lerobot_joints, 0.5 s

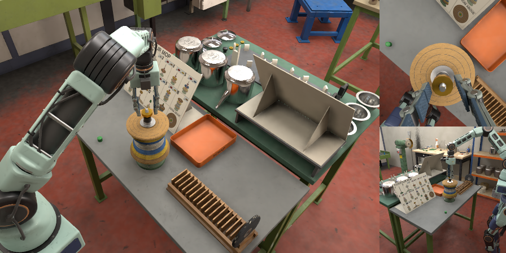R joints 26 43 53 93 -38 63 -12, 548 91 283, 0 0 -100, 76 -65 0, 49. Torso joints 435. Base. Camera -34 -514 1046, 57 40 -71, 61 -79 4
{"j1.pos": 26.0, "j2.pos": 43.2, "j3.pos": 53.0, "j4.pos": 93.3, "j5.pos": -37.9, "j6.pos": 62.7, "j7.pos": -12.1, "grip.pos": 35, "t1.pos": 434.9, "forward.pos": 0.0, "left.pos": 0.0, "turn_left.pos": 0.0}

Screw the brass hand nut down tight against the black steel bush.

{"j1.pos": 31.6, "j2.pos": 50.3, "j3.pos": 64.8, "j4.pos": 93.3, "j5.pos": -48.6, "j6.pos": 68.5, "j7.pos": -64.9, "grip.pos": 35, "t1.pos": 434.9, "forward.pos": 0.1, "left.pos": 0.0, "turn_left.pos": 0.0}
